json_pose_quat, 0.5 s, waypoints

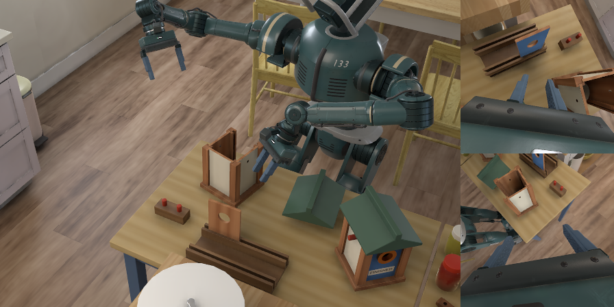R 405 -399 315, 20 55 -81, 94 -34 0, 100. L 503 56 210, 44 -22 -87, -44 -90 1, 36. Base. Camera 1513 751 1304, -60 -48 -64, -63 77 1
{"right": {"position": [0.405, -0.399, 0.315], "rotation": [0.176, -0.780, -0.544, -0.254], "gripper": 0.100}, "left": {"position": [0.503, 0.056, 0.210], "rotation": [0.061, 0.941, -0.219, 0.250], "gripper": 0.036}, "base": [0.000, 0.000, 0.000]}

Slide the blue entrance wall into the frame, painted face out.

{"right": {"position": [0.405, -0.399, 0.314]}, "left": {"position": [0.588, 0.035, 0.213], "rotation": [0.131, 0.837, -0.481, 0.224]}}
